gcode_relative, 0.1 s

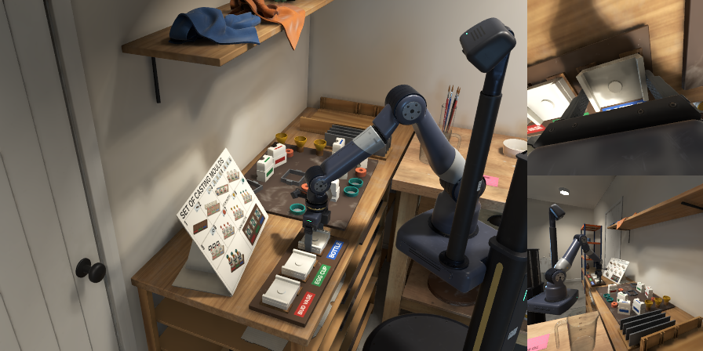R 270 435 39, 1 0 -100, 50 -87 0, 98. Base. Camera -743 1324 1050, 72 -49 -50, -57 -82 -1

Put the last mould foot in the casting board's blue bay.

G91 G1 X0.0 Y0.0 Z0.0 A0.0 B0.0 C0.0 S110.0
